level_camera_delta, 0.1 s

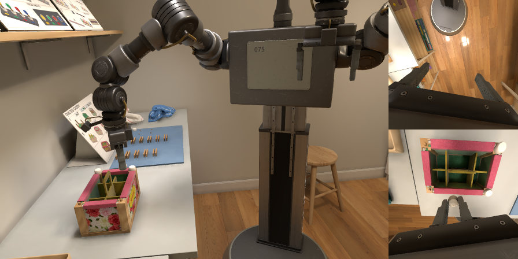R -255 380 780, 0 100 1, -31 -1 95, 24. L 323 137 707, 0 100 0, 91 0 -41, 110. Base. Camera 576, -3 34 94, 100 8 0

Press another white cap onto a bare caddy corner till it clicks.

R503496448499500500476 L500500500 B500500500
